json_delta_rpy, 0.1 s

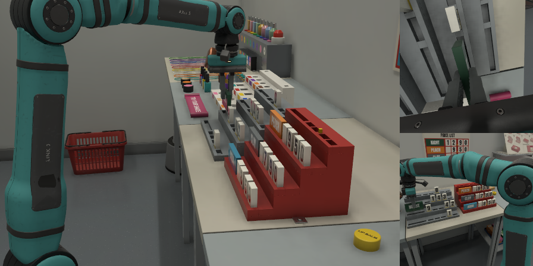R 431 515 111, 0 0 -100, -95 -30 0, 11. Camera 624 -823 432, -19 93 -31, 98 20 -1

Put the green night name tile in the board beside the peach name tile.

{"arm": {"position": {"x": 8.2, "y": -12.3, "z": 14.7}, "grip": 0.00}}
